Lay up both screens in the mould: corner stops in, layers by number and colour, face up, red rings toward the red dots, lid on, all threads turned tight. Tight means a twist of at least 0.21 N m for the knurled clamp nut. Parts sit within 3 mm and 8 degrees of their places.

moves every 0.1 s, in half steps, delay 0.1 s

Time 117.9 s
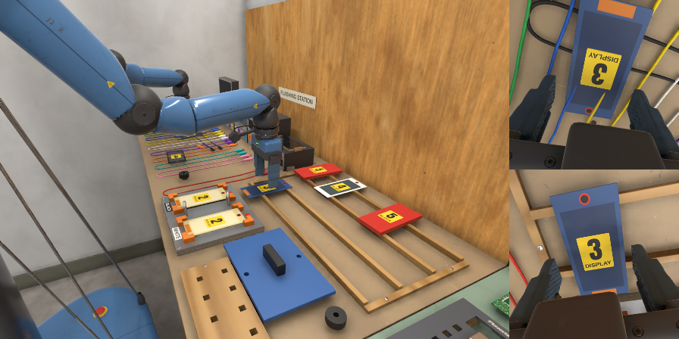C525 R509594438500600500541500409076e444530391 L420597575500600500561500421078e380517509

R501526496
R499522497
R498512499
R500504500
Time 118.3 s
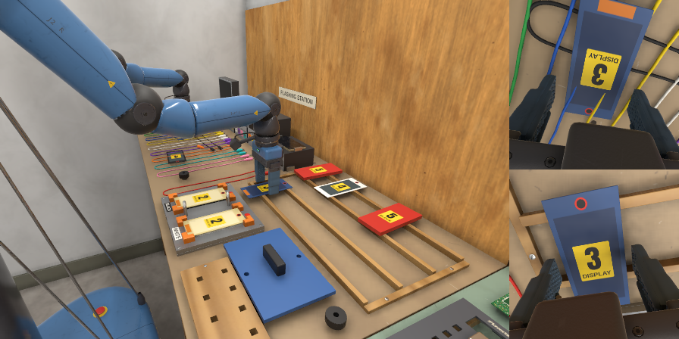C525 R509599437500600500541500409076e444530391 L420597575500600500561500421078e380517509

R500500500
R500498500500498500484
hold
hold
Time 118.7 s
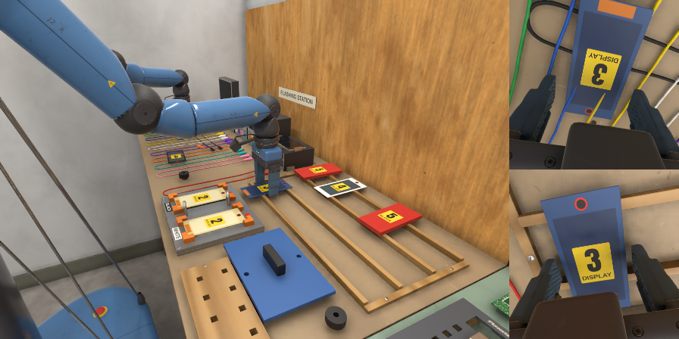C525 R509600437500600500542500409074e444530391 L420597575500600500561500421078e380517509

hold
hold
hold
R498492499
R499480497
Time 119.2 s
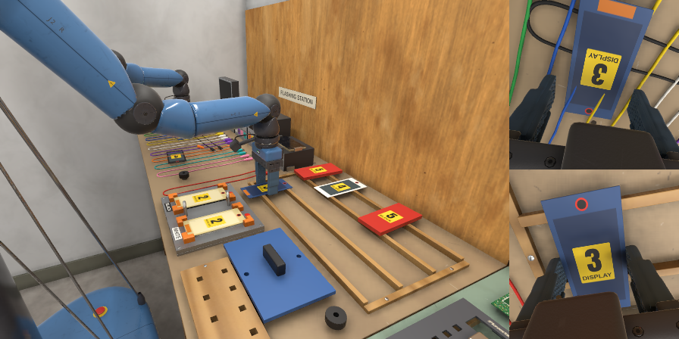C525 R509600437500600500542500409065e444530391 L420597575500600500561500421078e380517509

R492456488
R481436473
R460442448
R442458423
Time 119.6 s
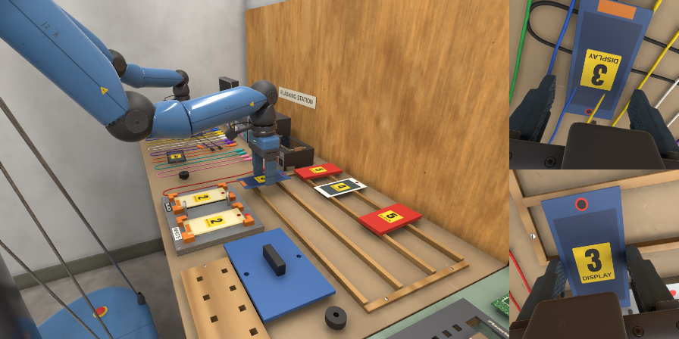C525 R507591435500600501542500409065e441532388 L420597575500600499561500421078e380517509

R431478408497502501500
R430490404
R430496406
R431502408
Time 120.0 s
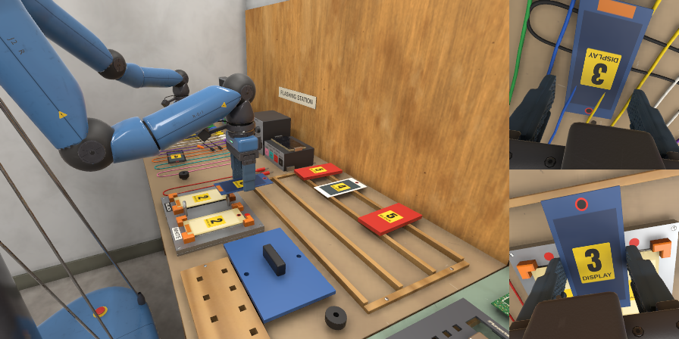C525 R491585413500600500541500409065e426542375 L420597575500600499561500421078e380517509

R439510420
R450518435
R464526454
R476534467500500500500
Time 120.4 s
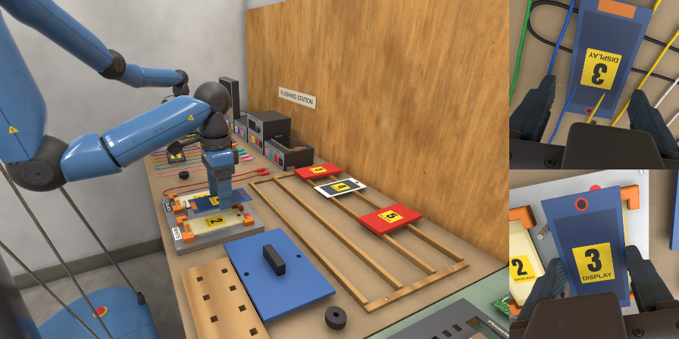C525 R479587398500600500541500409065e410546364 L420597575500600500561500421078e380517509

R486534482
R493530491
R499518497
hold
